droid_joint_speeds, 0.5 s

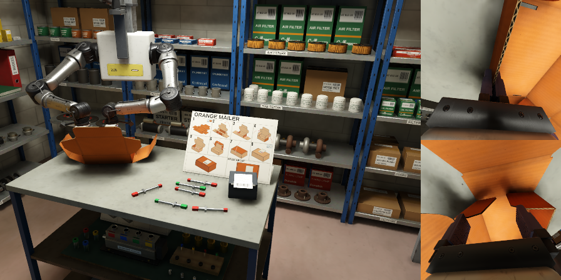R joints 59 31 -81 96 62 -85 -32, 503 -119 96, 2 0 -100, -99 -11 -2, 90. L joints 61 15 -99 104 56 -82 10, 378 -16 60, 4 0 -100, 99 12 4, 3. Torso joints 482. Base. Camera 1986 533 759, -92 -1 -39, -2 100 2

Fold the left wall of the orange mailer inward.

[-0.08, 0.08, -0.03, 0.20, -0.08, 0.00, 0.13, 0.32, 0.00, 0.00, 0.00, 0.01, 0.00, 0.00, 0.01, 1.00, 0.000, 0.000, 0.000, 0.000]
